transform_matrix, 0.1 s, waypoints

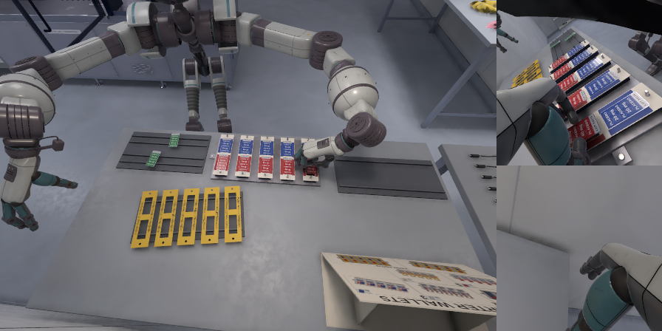R 948 -356 159, 0 0 -100, 86 -51 0, 119, tips 21 -14 152, 30 130 154, 6 130 154. L 813 468 40, 2 1 -100, 17 98 1, 14, tips 24 -34 133, 26 -81 135, 9 -55 81. Base. Camera 1284 214 761, -57 2 -82, 8 100 -3
right matrix: 0.506 0.863 -0.005 0.948 0.863 -0.506 -0.001 -0.356 -0.003 -0.004 -1.000 0.159; gripper: 0.119; thumb: 0.021 -0.014 0.152; index: 0.030 0.130 0.154; middle: 0.006 0.130 0.154
left matrix: -0.984 0.174 0.022 0.813 0.174 0.985 0.007 0.468 -0.021 0.011 -1.000 0.040; gripper: 0.014; thumb: 0.024 -0.034 0.133; index: 0.026 -0.081 0.135; middle: 0.009 -0.055 0.081
base: 0.000 0.000 0.000

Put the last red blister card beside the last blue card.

right matrix: 0.493 0.870 -0.002 0.948 0.870 -0.493 -0.003 -0.356 -0.004 0.000 -1.000 0.160; middle: 0.006 0.130 0.155
left matrix: -0.987 0.157 0.029 0.812 0.157 0.988 0.012 0.467 -0.027 0.017 -0.999 0.029; gripper: 0.010; thumb: 0.024 -0.036 0.133; index: 0.026 -0.078 0.134
base: 0.000 0.001 0.000
